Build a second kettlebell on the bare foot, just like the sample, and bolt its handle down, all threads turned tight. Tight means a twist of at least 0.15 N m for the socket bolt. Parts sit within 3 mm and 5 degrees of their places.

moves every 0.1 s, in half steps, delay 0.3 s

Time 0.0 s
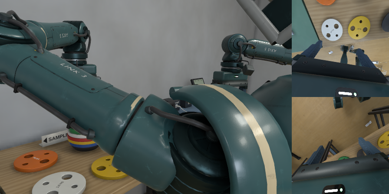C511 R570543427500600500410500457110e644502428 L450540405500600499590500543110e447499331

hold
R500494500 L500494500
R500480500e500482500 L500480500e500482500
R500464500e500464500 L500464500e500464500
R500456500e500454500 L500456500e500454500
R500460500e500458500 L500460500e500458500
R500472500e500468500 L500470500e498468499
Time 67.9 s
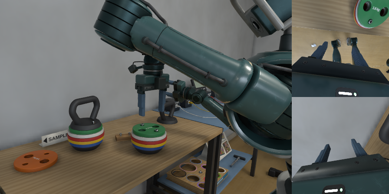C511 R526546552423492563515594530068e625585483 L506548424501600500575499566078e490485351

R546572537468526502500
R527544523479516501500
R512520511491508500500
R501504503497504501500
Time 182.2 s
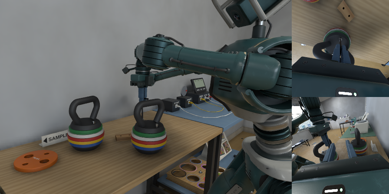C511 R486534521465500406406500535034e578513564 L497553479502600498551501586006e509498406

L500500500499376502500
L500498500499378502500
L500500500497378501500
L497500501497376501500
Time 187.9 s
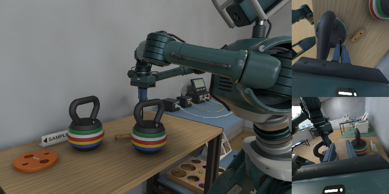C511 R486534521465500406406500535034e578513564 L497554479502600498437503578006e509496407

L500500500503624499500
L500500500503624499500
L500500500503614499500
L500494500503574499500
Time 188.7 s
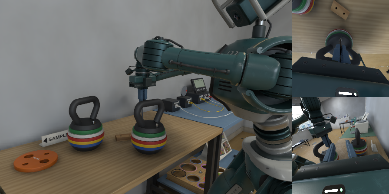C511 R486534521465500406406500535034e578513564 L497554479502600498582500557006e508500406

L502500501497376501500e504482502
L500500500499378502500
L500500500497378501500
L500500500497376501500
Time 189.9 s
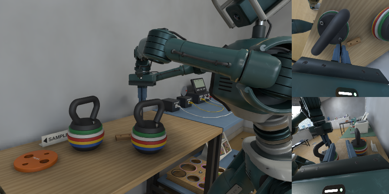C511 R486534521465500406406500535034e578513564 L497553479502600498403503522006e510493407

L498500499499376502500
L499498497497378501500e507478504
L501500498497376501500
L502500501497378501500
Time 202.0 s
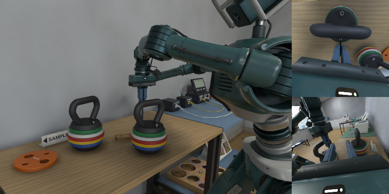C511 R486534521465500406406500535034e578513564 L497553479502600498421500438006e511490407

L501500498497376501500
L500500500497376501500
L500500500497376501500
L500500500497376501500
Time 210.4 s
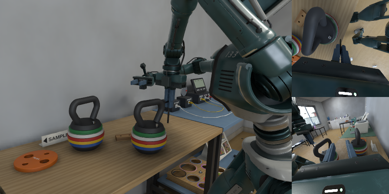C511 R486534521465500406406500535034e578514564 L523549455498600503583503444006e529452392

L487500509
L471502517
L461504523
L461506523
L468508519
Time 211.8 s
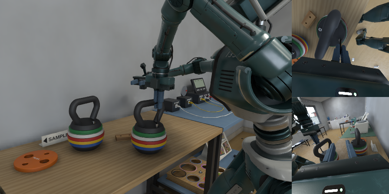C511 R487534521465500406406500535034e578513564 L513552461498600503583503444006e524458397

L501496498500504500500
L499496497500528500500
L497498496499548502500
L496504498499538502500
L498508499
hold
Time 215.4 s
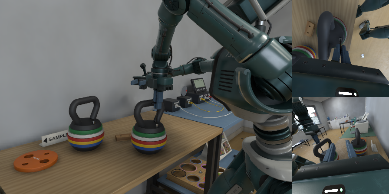C511 R486534521465500406406500535034e578513564 L513552461498600503564503423006e522461395

L500496500
hold
L502498501
L502504501
L502508501
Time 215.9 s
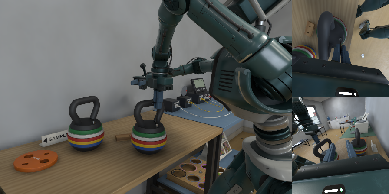C511 R486534521465500406406500535034e578514564 L513552461498600503564503423006e522460395

L500508500
hold
hold
L500500500
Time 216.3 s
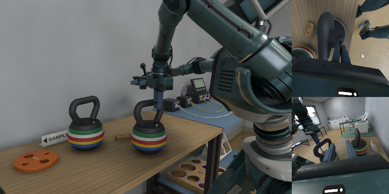C511 R486534521465500406406500535034e578513564 L513552461498600503564503423006e522460395

L500496500500498500500
L498496499500492500500
L498496499500486500500
L500504500500488500500
L500510500
hold
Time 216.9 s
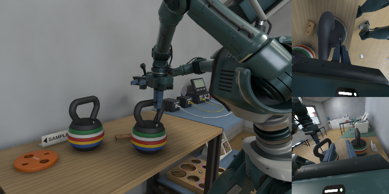C511 R486534521465500406406500535034e578514564 L513552461498600502566503425006e522460395

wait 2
L500500500
L500494500500506500500
L500494500500528500500
L500498500499546502500
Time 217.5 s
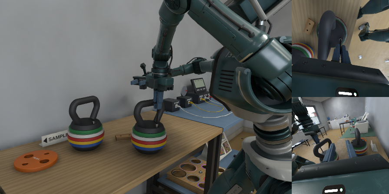C511 R486534521465500406406500535034e578513564 L513553461498600503569504428006e522460395

L500504500499538502500
L500508500
L500508500
hold
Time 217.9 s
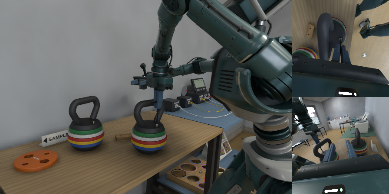C511 R486534521465500406406500535034e578514564 L513552461498600503556503417006e521461394

hold
hold
L500500500497548501500
L500502500497596501500
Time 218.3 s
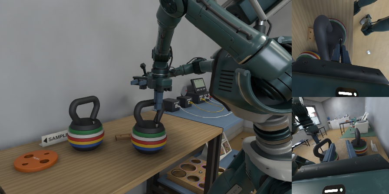C511 R486534521465500406406500535034e578514564 L513553461498600503549503413006e520462394

L501502498498618504500
L501502498498618504500
L501502498498618504500
L499502497496620503500
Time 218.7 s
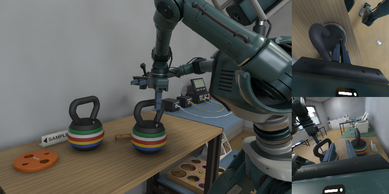C511 R486534521465500406406500535034e578514564 L513553461498600502508502400006e517465393

L499502497498620504500
L499500497498612504500e485526490
L499494497497572501500
L500490500498520499500
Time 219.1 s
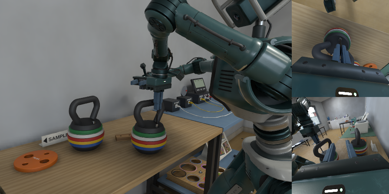C511 R486534521465500406406500535034e578514564 L513553461498600503430500429006e512472389

L500490500501456498500
L502496501501408498500
L502500501502384496500
L500500500502380496500
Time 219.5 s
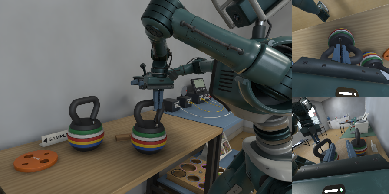C511 R486534521465500406406500535034e578514564 L513552461499600503408500460006e510476388

L500500500502378496500e527462518
L502500501502378496500
L501498503502378496500
L500500500503380495500
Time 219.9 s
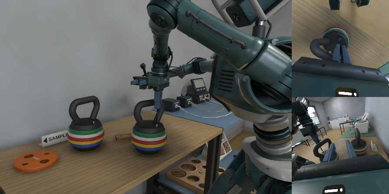C511 R486534521465500406406500535034e578514564 L513552461498600503467502406006e513470389

L497500501503378495500
L500500500502388496500
L500500500501426498500
L500502500500472500500
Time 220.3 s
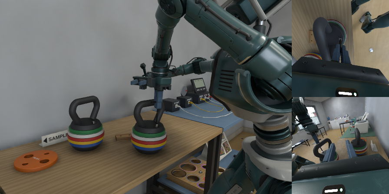C511 R486534521465500406406500535034e578513564 L513552461498600503551503414006e519463393

L500506500
L500508500
hold
L500506500
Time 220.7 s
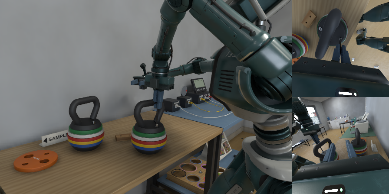C511 R486534521465500406406500535034e578513564 L513552461498600502583503444006e524459396

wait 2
L501500498
L501496498
L500496500
hold
L500504500
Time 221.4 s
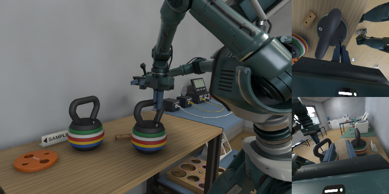C511 R486534521465500406406500535034e578513564 L513552461498600503583503444006e524459396

L500508500
L500508500
hold
hold
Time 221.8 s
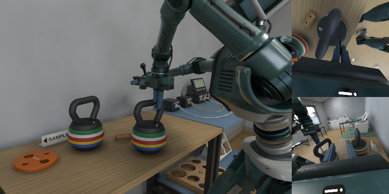C511 R486534521465500406406500535034e578513564 L513552461498600502583503444006e524459396

L500500500
L500496500
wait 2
L500504500
L500508500
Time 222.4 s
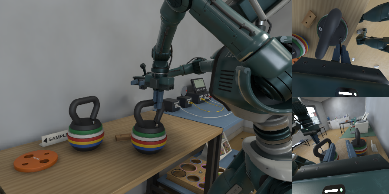C511 R486534521465500406406500535034e578513564 L513552461498600502583503444006e524459396

hold
hold
L500500500
L500496500
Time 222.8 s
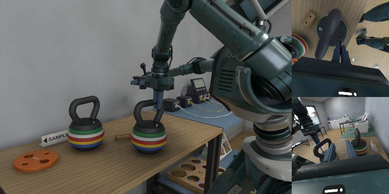C511 R486534521465500406406500535034e578513564 L513552461497600502583504444006e524459396

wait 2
L500504500
L500508500
hold
L502506501
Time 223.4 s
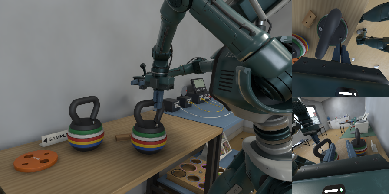C511 R486534521465500406406500535034e578513564 L513552461498600502583503444006e524459396

hold
hold
L501500498
L501496498
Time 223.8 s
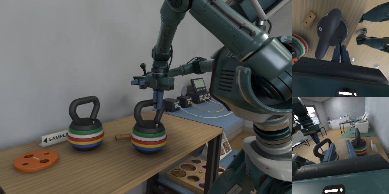C511 R486534521465500406406500535034e578513564 L513553461497600502583504444006e524459396

hold
hold
L500504500
L500508500
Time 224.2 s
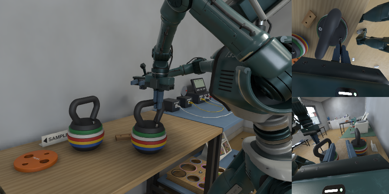C511 R486534521465500406406500535034e578513564 L513552461498600502583503444006e524459396

L500508500
hold
hold
L500500500
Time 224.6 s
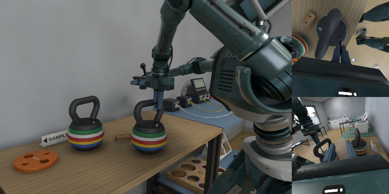C511 R486534521465500406406500535034e578513564 L513552461498600502583503444006e524459396

L500496500
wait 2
L499504502
L499508502
L500508500
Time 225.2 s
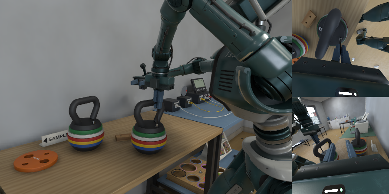C511 R486534521465500406406500535034e578513564 L513552461498600502583503444006e524459396

hold
hold
L500500500
L500496500
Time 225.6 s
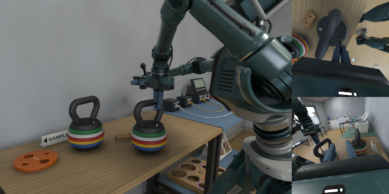C511 R487534521465500406406500535034e578513564 L513553461497600502583504444006e524459397

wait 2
L502504501
L502508501
L501508498
hold
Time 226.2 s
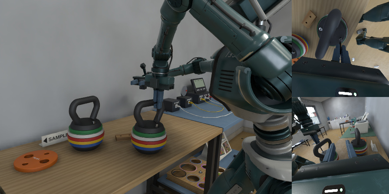C511 R486534521465500406406500535034e578513564 L513552461498600502583503444006e524459396

hold
hold
L500500500497548501500
L500502500496598503500
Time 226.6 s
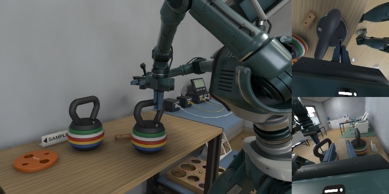C511 R486534521465500406406500535034e578513564 L513553461498600503583504444006e524459397

L501502498498620504500
L501502498499622502500
L501502498498622504500
L500502500498624504500
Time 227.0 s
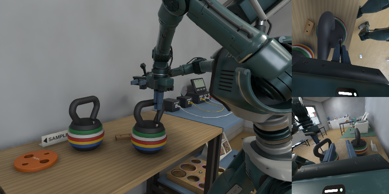C511 R486534521465500406406500535034e578513564 L513553461498600502559503419006e521462395

L500502500498624504500e478532486
L500500500496622503500
L500500500498624504500
L500500500498622504500
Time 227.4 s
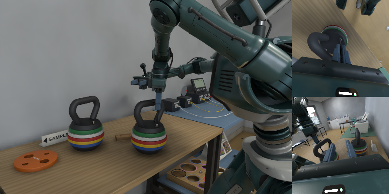C511 R486534521465500406406500535034e578513564 L513553461497600502475502403006e514469391

L500500500498622504500
L500500500498624504500e486528493
L500500500498624504500
L500500500498622504500
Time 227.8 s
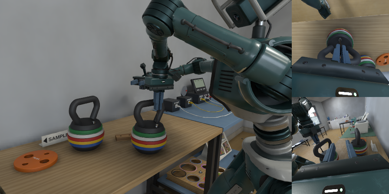C511 R486534521465500406406500535034e578514564 L513554461498600502409499458006e510476388

L500500500498622504500
L500500500496624503500
L500500500498622504500e492520498
L500500500498622504500
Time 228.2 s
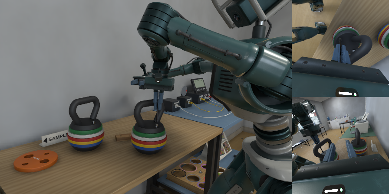C511 R486534521465500406406500535034e578514564 L513554461497600502410497544006e507482387

L500500500498622504500
L501500503496624503500
L501500503496624503500
L502500501498624504500e496514498
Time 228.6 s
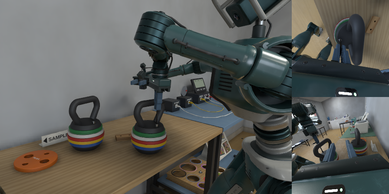C511 R486534521465500406406500535034e578513564 L513554461498600503476497597006e505487386

L502500501500624504500
L502500501498616504500
L500494500499574502500
L500490500500520500500
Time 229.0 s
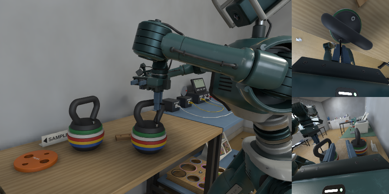C511 R486534521465500406406500535034e578513564 L513554461498600502561500579006e504491386

L500490500501456498500
L500496500502406496500
L500500500502382496500e506476501
L499500497502378496500
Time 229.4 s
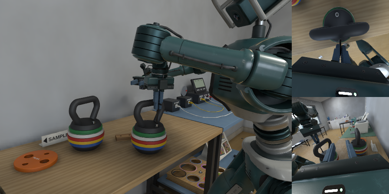C511 R486534521465500406406500535034e578513564 L513553461498600503593501537006e504493386

L500498500502376496500
L501500498503376495500
L500500500503376495500
L501500498503378495500e508476502
